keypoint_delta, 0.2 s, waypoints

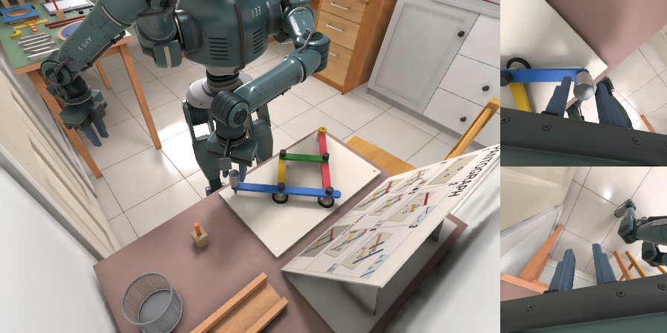R -421 516 568, 0 100 -1, 19 1 98, 26. L -45 549 462, -1 100 1, -94 -1 34, 36. Base. Camera 634, 0 75 67, 100 0 0

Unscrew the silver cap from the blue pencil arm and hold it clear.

R500500500 L500501500535500492464500508 B500500500
